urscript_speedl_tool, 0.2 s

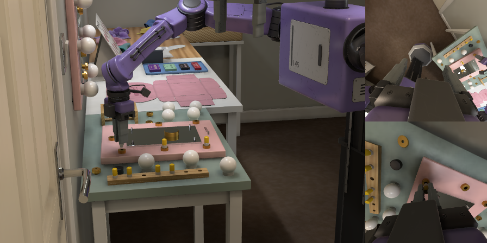R -197 590 1661, 0 100 0, -63 0 78, 13. L 121 208 1299, 0 100 0, -73 0 68, 94. Base. Camera 662, -1 31 95, 100 2 0

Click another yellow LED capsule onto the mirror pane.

speedl(in_tool([0.003, -0.003, 0.021, 0.00, 0.00, 0.00]), a=5) # right
rq_move(254) # right
speedl(in_tool([0.000, 0.000, 0.000, 0.00, 0.00, 0.00]), a=5) # left
rq_move(0) # left
set_base([0.000, 0.000, 0.00])
